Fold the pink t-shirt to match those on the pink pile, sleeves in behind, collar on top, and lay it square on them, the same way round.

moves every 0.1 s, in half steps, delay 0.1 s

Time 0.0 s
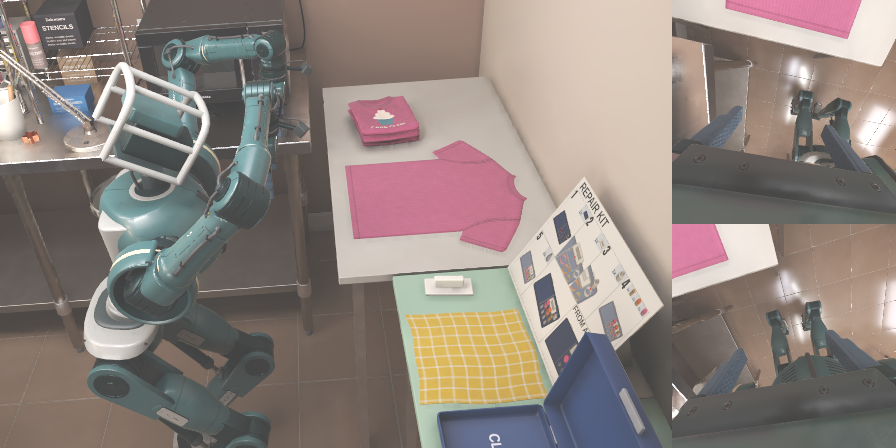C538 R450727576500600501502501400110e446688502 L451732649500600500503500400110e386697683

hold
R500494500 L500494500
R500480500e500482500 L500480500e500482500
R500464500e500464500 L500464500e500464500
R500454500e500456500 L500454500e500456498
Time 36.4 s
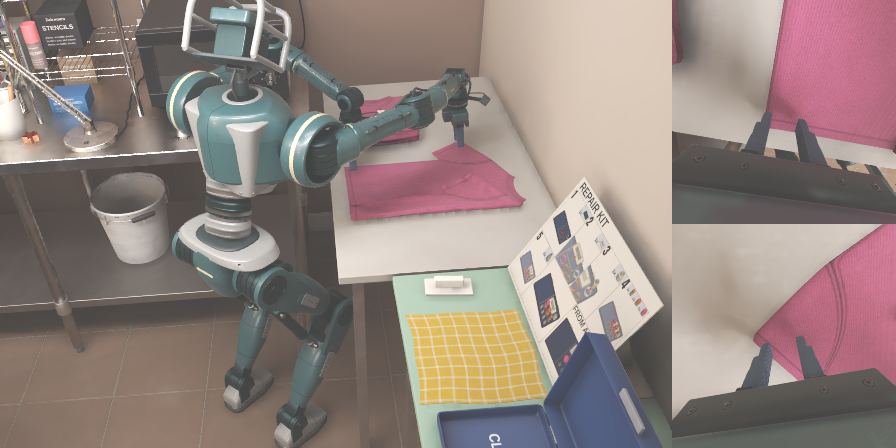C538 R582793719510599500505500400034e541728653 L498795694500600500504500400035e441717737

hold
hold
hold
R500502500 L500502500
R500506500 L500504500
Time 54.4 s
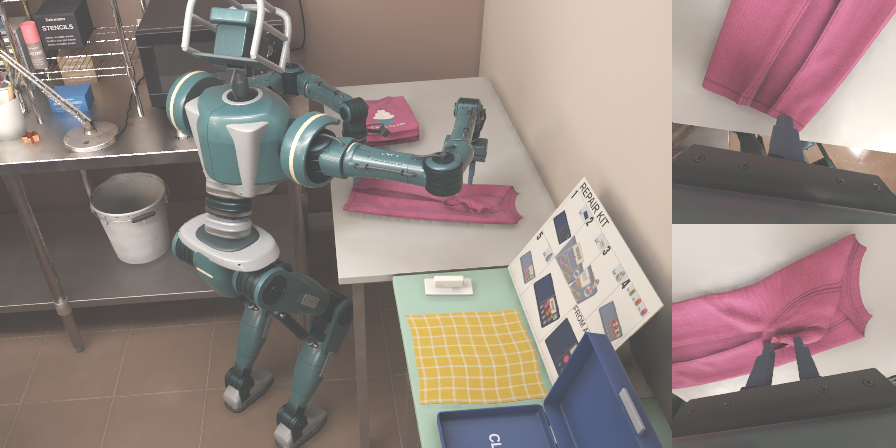C538 R573779643500600500595501470030e547726572 L500785656501600491506491401000e455735721

R501500496500498500504 L504500503502488500506
R501500496 L505500503502486500500e500488502
R503500496500498500504e498496500 L507500505502486500505
R503500496500496500500 L507500505502484500500
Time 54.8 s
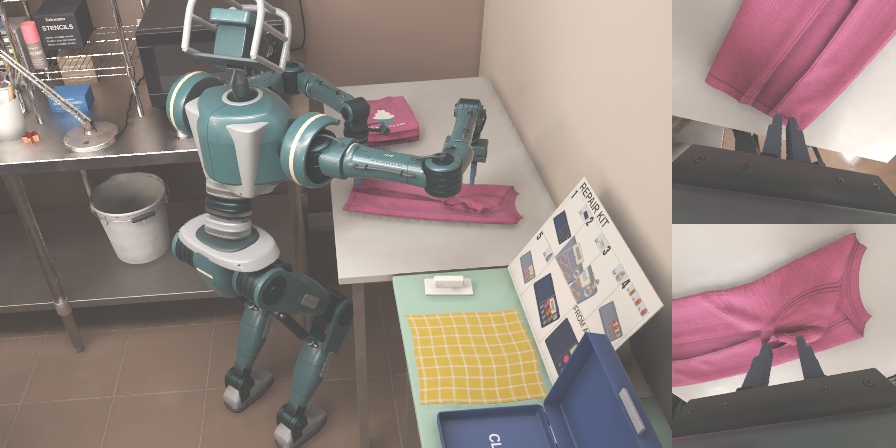C538 R573779642500600500596501472038e547726572 L501785656501600493516493402012e456734720

R501502496500496500506 L507500504500480500506
R501504494500496500500 L509502504502476500500
R501502494500496500507 L509502506502474500507
R501502494500494500500 L511502506502474502500
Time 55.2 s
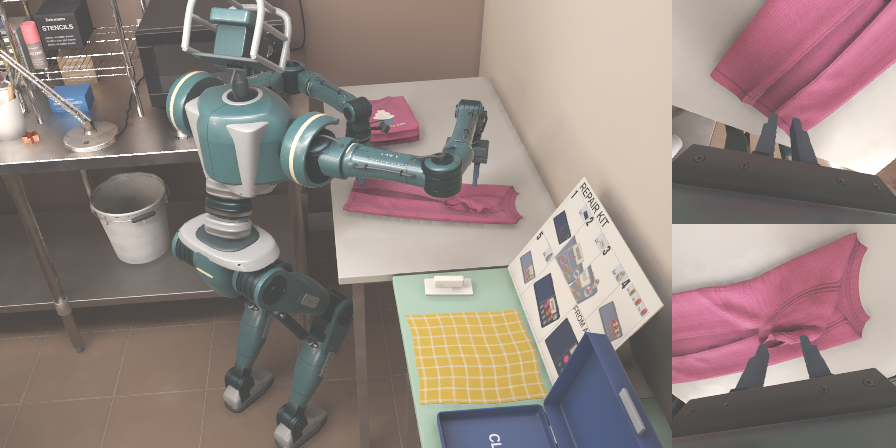C538 R573780641500600500597501475048e547725571 L503786657501600494532494405023e456733720

R501504496500494500507 L511500506502470502508
R501504494500494500500 L511502504504468501500
R501504494500494500507 L513502507504468501508
R503506496500494500500 L513502507502466502500
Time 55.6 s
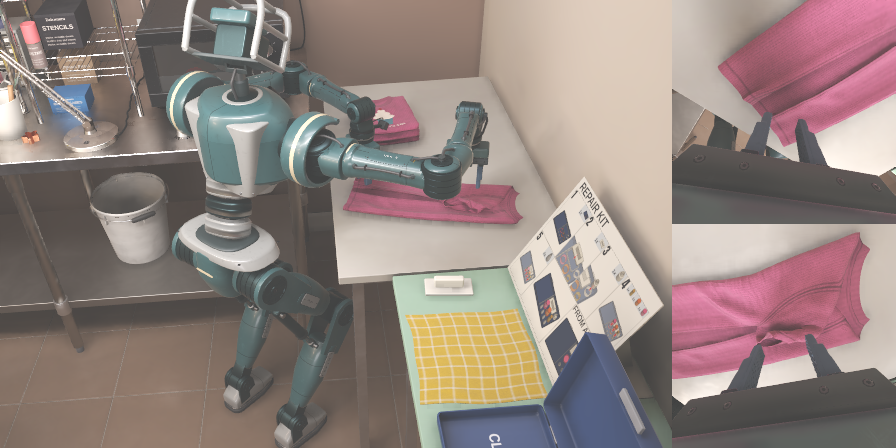C538 R574780640500600500598500479062e546726570 L506786659501600496553496415038e457733719

R503506496500494500505 L515504505502466502507
R501506496 L514504503504466501500
R501506496500496500500 L514504503504466501507
R500508498 L514504503502468500500
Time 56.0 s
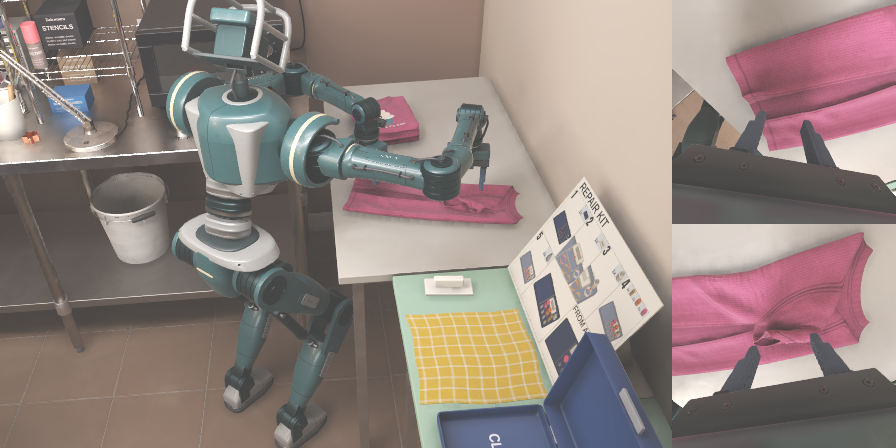C538 R574782639500600500599500483070e546726569 L509787660501600498573498432053e458733717

R500510500 L513506505502470500506
R500512500 L512506502502472500500
R500512498 L510508500502474502503
R500512498 L508512500502478502500
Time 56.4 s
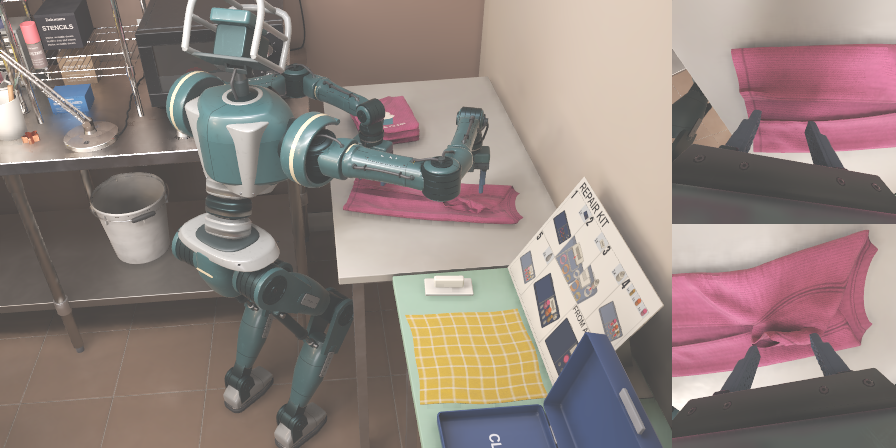C538 R574784639500600500599500484070e546727569 L512788660500600500587500451065e459733715

R500510498 L508516502500480500500
R500510500 L508516502500482498500
R500508500 L508516502500484500504
R500506500 L506516499500486500500
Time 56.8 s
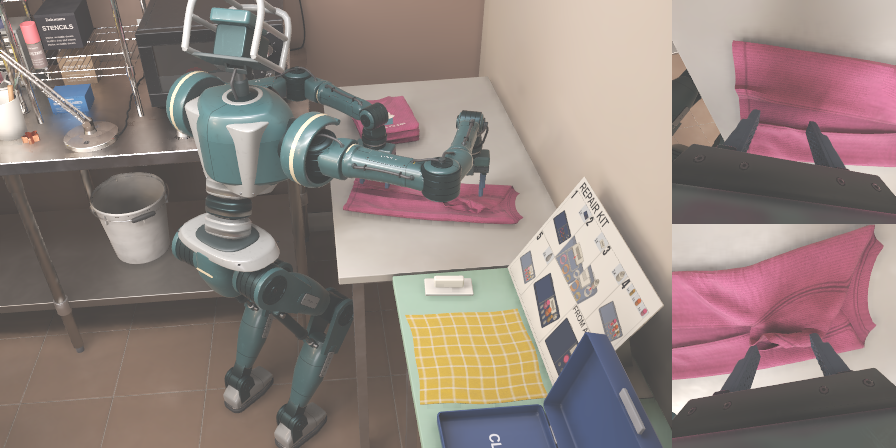C538 R574786639500600500599500484070e546727569 L513791661500600500593500464069e459735713

R500506500 L506514499500488500500
R500506500 L504512499500490500500
R500506500 L504510501500492500500
L502506500
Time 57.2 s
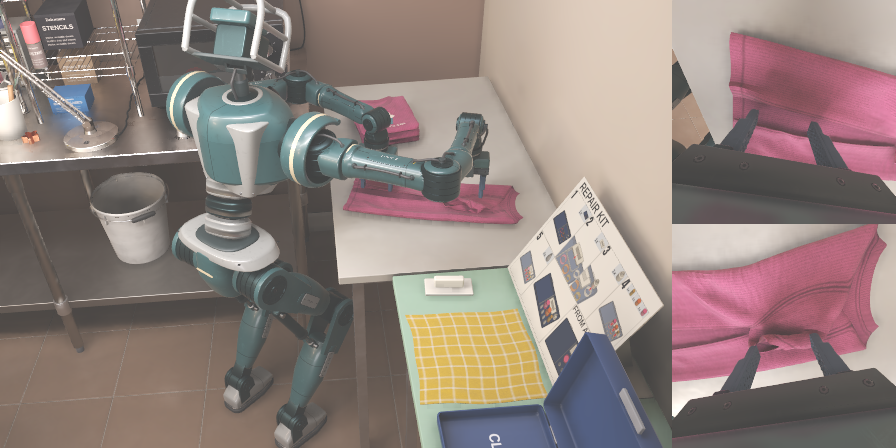C538 R574788639500600500599500484070e546727569 L514794660500600500596500473069e460737712

L500502500500498500500
hold
L500500500
R500500500500500500495
R502502502 L500502500
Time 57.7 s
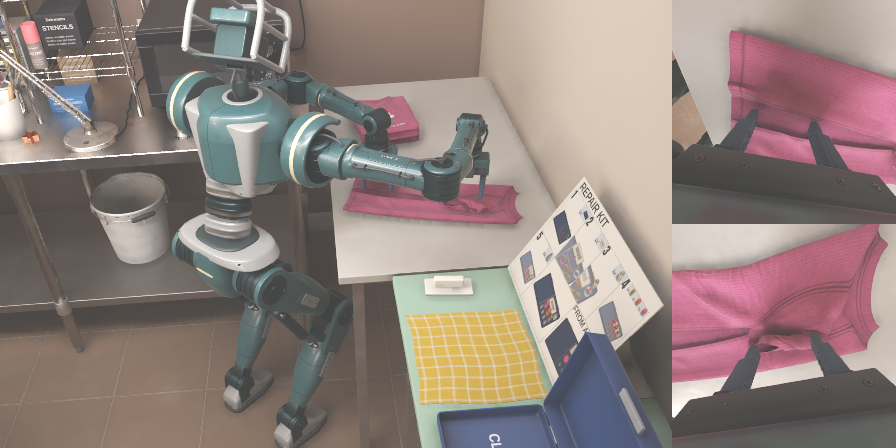C538 R574788639500600500599500484070e546727569 L515795661500600500597500474069e460737712

R504506503500500500488 L500504500
R504510503 L500504500
R505512503500500500488 L500506500
R505514503 L500508500
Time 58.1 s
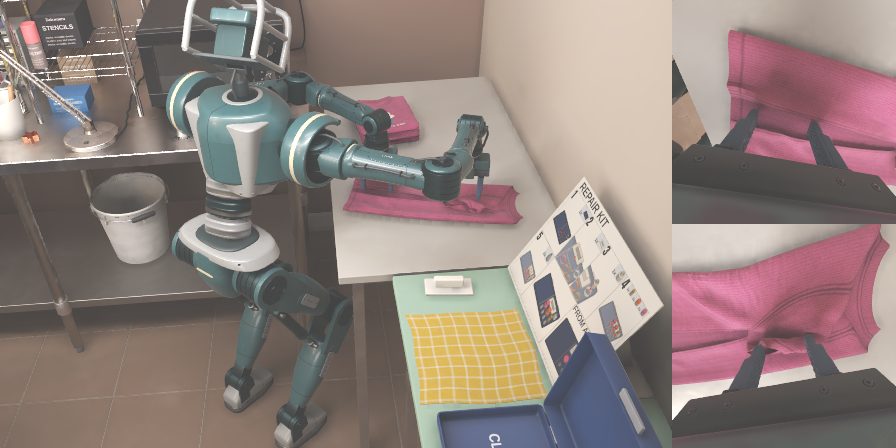C538 R575789639500600500599500484051e546727570 L515796660500600500597500474069e460738712

R504518503 L502510500
R502520500 L502510500
R502522500 L500510500
R502522500 L500510500
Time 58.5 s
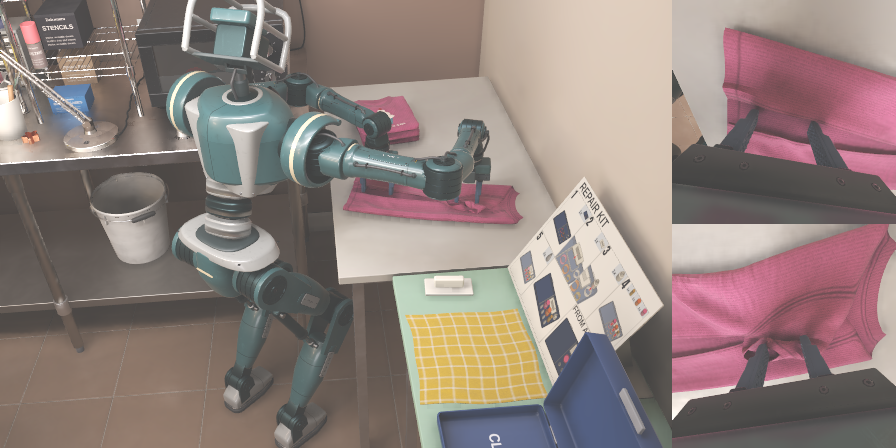C538 R576793640500600500599500484044e547728571 L515798661500600500597500474069e460739712

R500520500 L500510500
R500518500 L500510500
R500514500 L498508500
R500510500 L498506500
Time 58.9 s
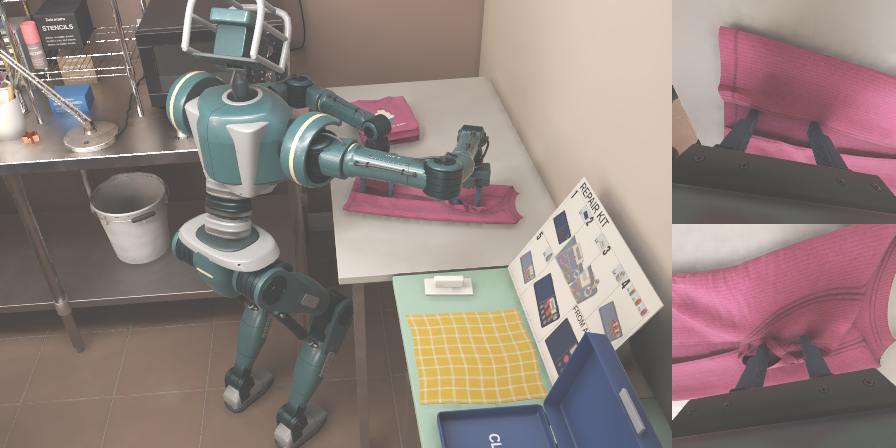C538 R576798640500600500599500484044e547728572 L515800661500600500597500474069e460740711

R500510500
R500512500
hold
R500510498
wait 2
R498510498500502500500 L501504504500502500500
R498510498500504500500 L501504506500504500500
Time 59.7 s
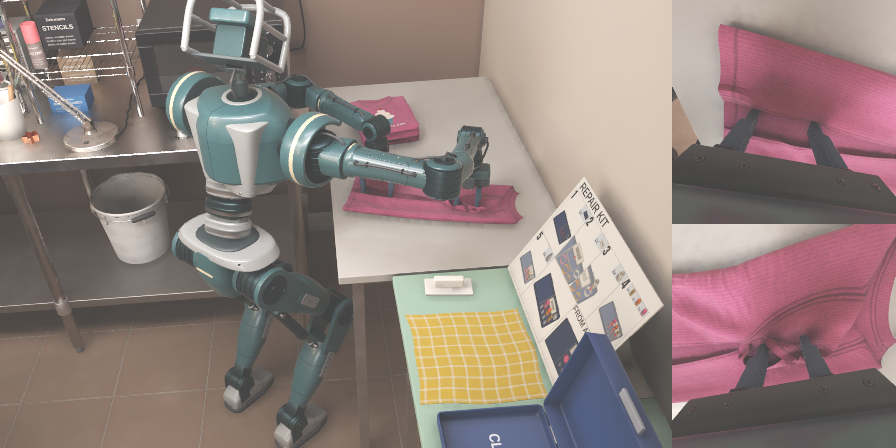C538 R576798640500600500599500484044e547728572 L515800660500600500597500474069e460740712

R497510495500506502500 L502504511500506502500
R495510495500506502500 L502504511500506502500
R493510495498508502500 L502504513500506500500e499494506
R491510492498508502500 L501504515502508500500
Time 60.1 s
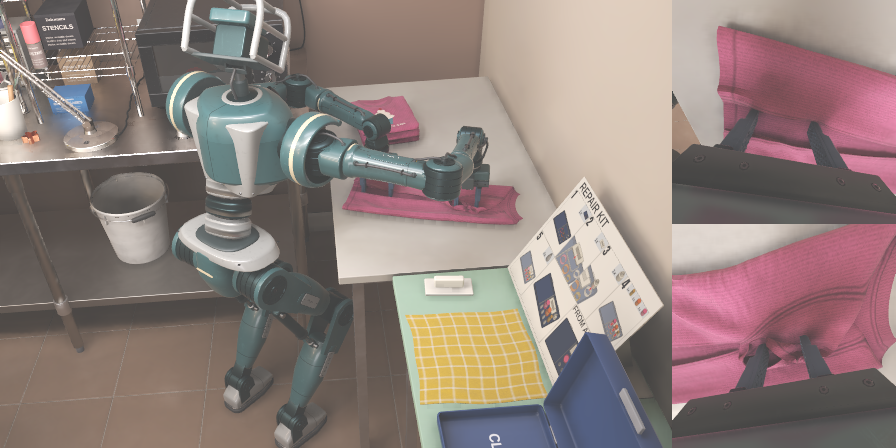C538 R576798640501600501598500480044e547728571 L515800662500600499596500471069e459740713

R491510492500510502500 L503504517502508500500
R491510492500512502500 L504504519500508500500
R490510490498512502500 L504504521500512500500
R486510489498514502500 L504504523500514502500
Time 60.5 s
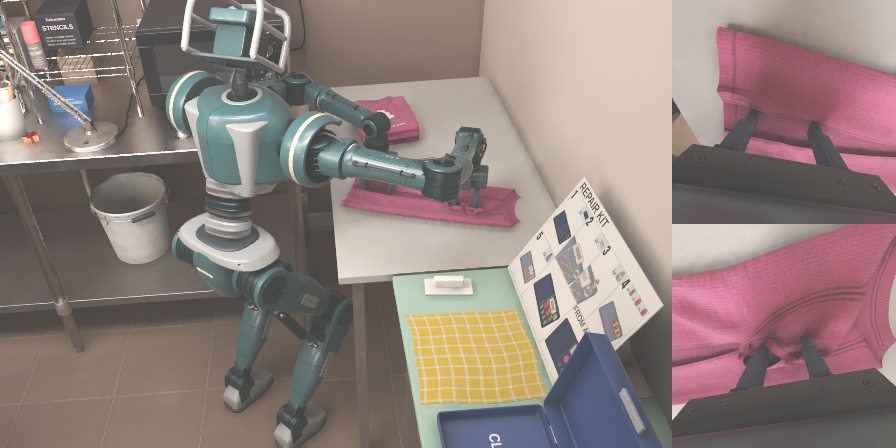C538 R574798639501600501596500473044e546728570 L515800665500600500594500465069e458739714

R484510489500516502500 L505504525500514500500
R484510489500518502500 L507504528500516500500
R484510489498520502500 L508504530502518500500
R480510488498522502500 L508504530502520500500
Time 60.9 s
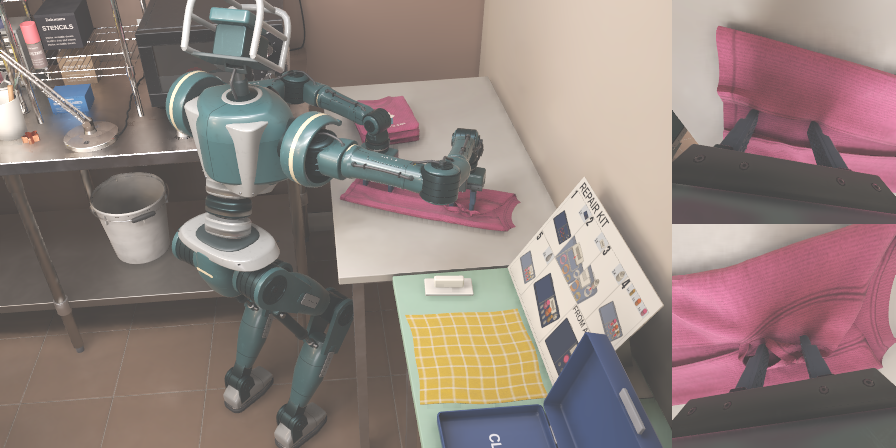C538 R572798637501600501592500462044e545729568 L516800670500600499589500454069e457739717

R478510488500524502500 L510504533500520500500
R476510487500524502500 L511504535500522500500
R474510489498524502500 L513504535500524500500
R474510489498524502500 L514504533500522500500
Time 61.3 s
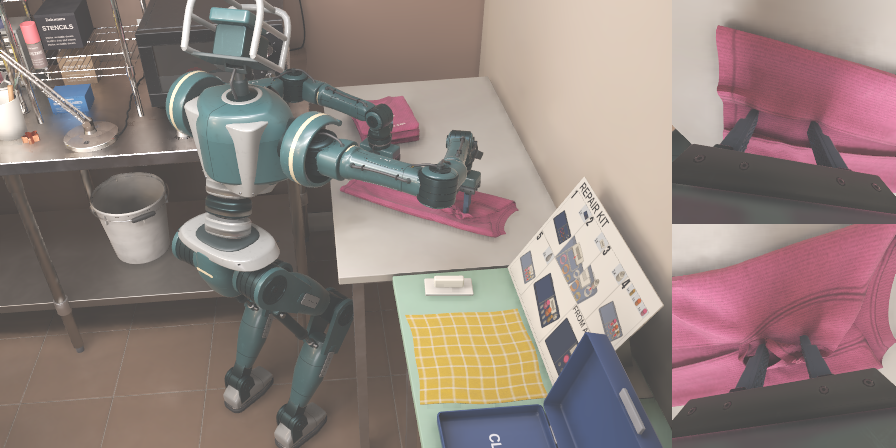C538 R568798635501600501585500447044e543729565 L518800676500600500581500441069e456739719

R481510492500516502500 L510504522502514500500
R491510496500506502500
R496510497 L501504504
L501504504500500500500
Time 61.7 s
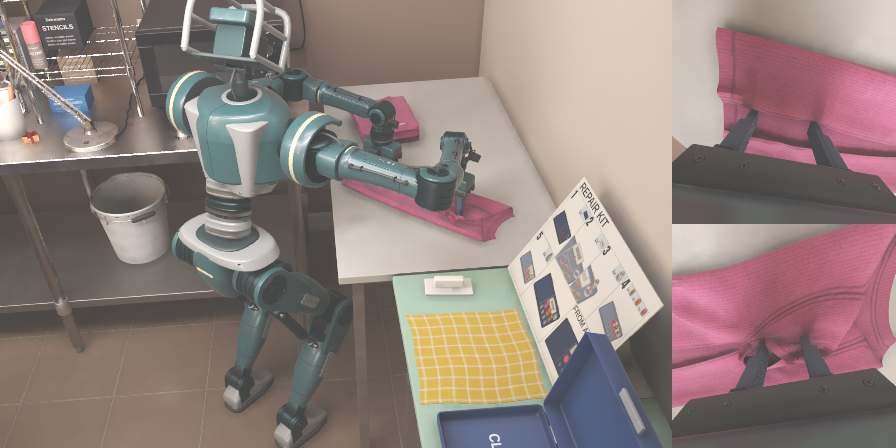C538 R564798634501600501578500437044e542729563 L519800680500600500574500433069e456739720

hold
hold
hold
R485510495498512502500 L507504516500510500500
R473510493500524502500 L515504529500522500500
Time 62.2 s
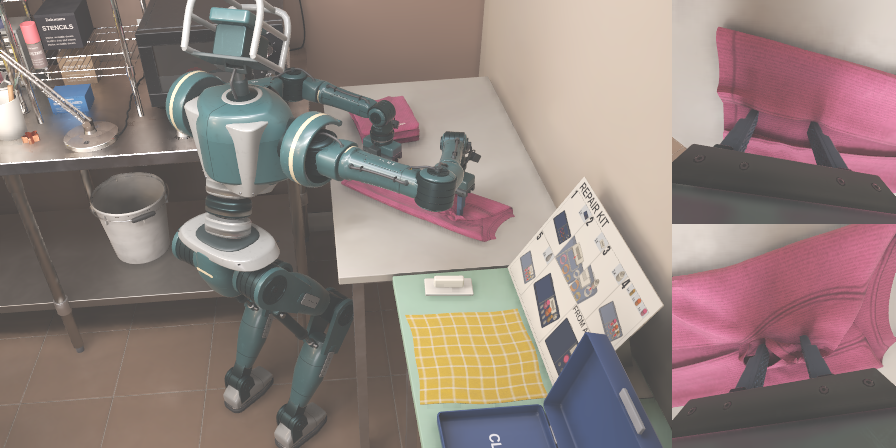C538 R564798634501600501578500437044e542729563 L519800681500600500574500432069e455739720

R467508493500528502500 L518504534500526500500
R467508493500528502500 L518504532500524500500e502494498
R468510496500526502500 L520504531500524500500e503492496
R468510498500526502500 L521504529500526500500
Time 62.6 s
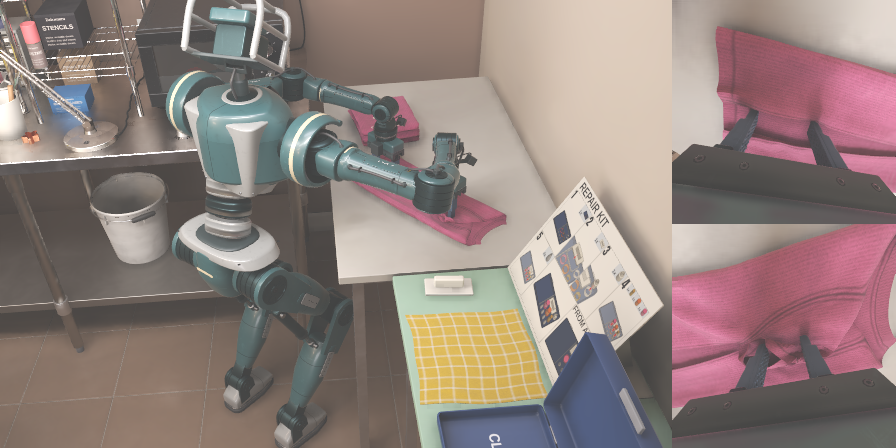C538 R558798633501600501564500423044e541730561 L523800687500600500561500421069e455738720

R466508497498526502500 L519504526500524500500
R468508498498526502500 L520504524500522498500
R469508500500524502500 L518504522500522498500
R469508500500522502500 L518504520500520500500
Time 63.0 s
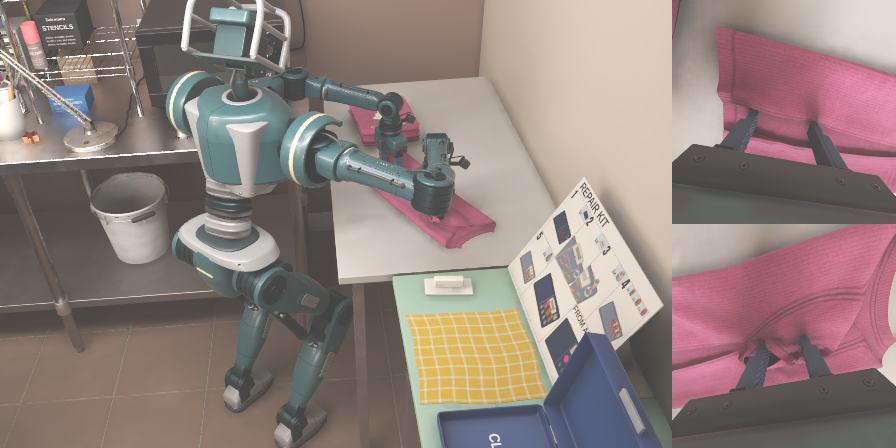C538 R552798633501600500548500412044e540730560 L527800693500600500546500411069e456737718

R471508500500520502500 L517504518500520500500
R475508501500518502500 L515504515500518500500
R475508501500516502500 L516504511500516500500
R477508502500516502500 L514504511500514500500
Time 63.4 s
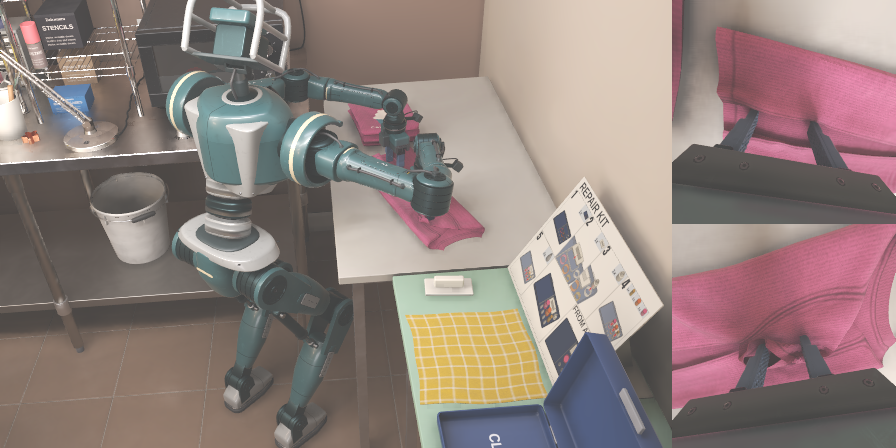C538 R546798634501600500535500406044e540730560 L530800696500600500532500405069e458737716

R481508502500514502500 L513502509500512498500
R483508503500512502500 L511502508500510498500
R483508503500510502500 L509504508500510500500
R485508501500508502500 L509504506500508500500
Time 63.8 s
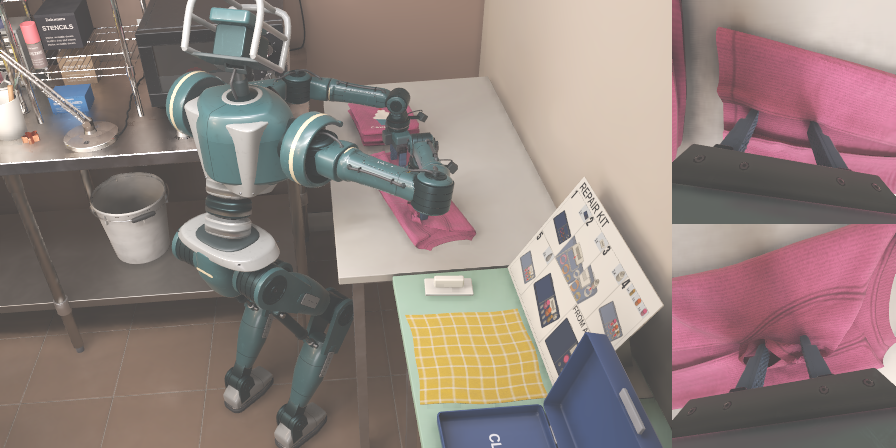C538 R543798635501600500524500403044e540730560 L532800698500600500523500403069e459737713

R487508502500508502500 L507502504500506500500
R489508502500506502500 L507502504500506500500
R490508500500506500500 L505504503500506500500
R490508500 L505504503498506500500
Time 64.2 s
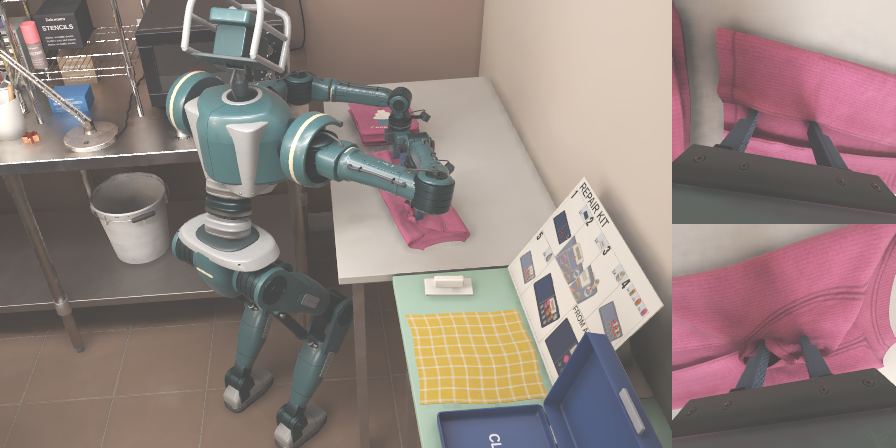C538 R540798635500600500519500402044e541730561 L534800699500600500518501402069e460737711

R494508501500502502500
L502502500500500500500
hold
hold
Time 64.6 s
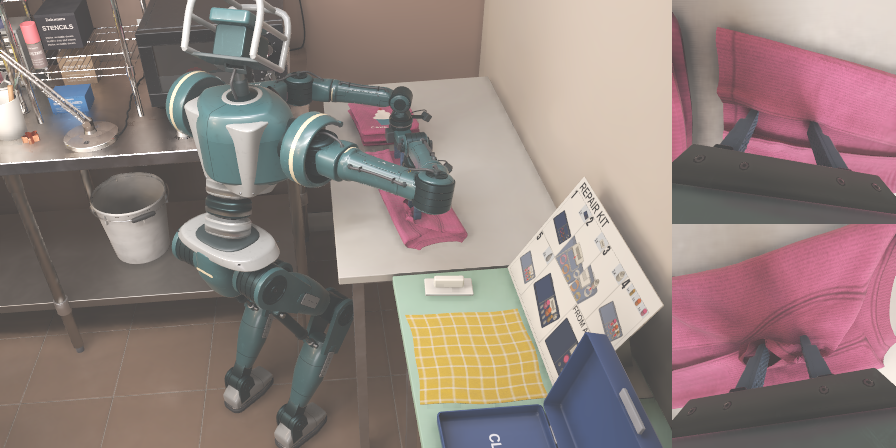C538 R539798636501600500517500401044e541730561 L534800700500600500516500401069e460738711

hold
hold
R498498498 L502496500
R498488498 L500486500
R500476500 L500476500
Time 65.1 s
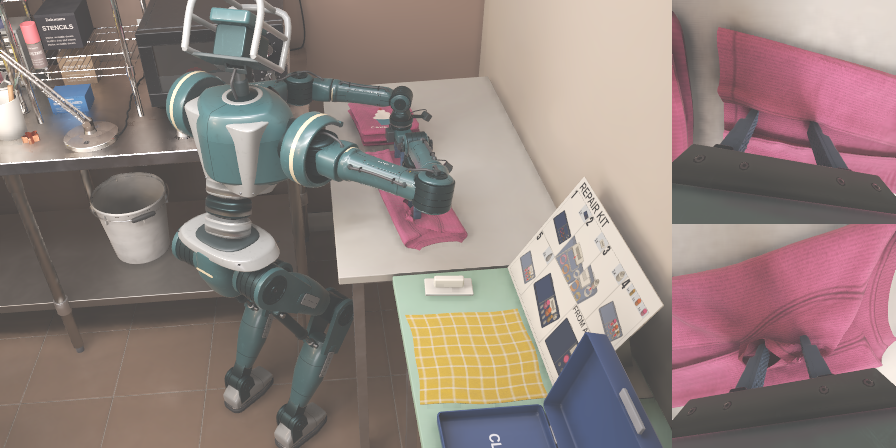C538 R539797635500600500517500401044e541730561 L534799700500600500516500401069e460737711

R500462502500500500497 L500468500500500500493
R502452500 L498462502501500496500
R504444503 L493456505502500492484e487472536
R506438509 L486454509502500488500e471468553
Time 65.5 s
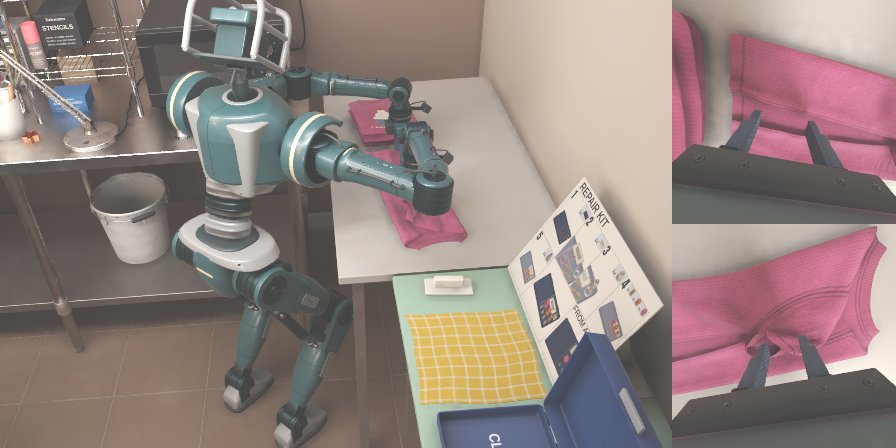C538 R539788635500600500517500401041e540729560 L534792700502600500516500401058e460734713

R513438517498502500497 L477454512502500488491
R519440526 L471456515500498488500
R521448529500500500500 L466464518500498490494
R521456529 L466472518502500492500
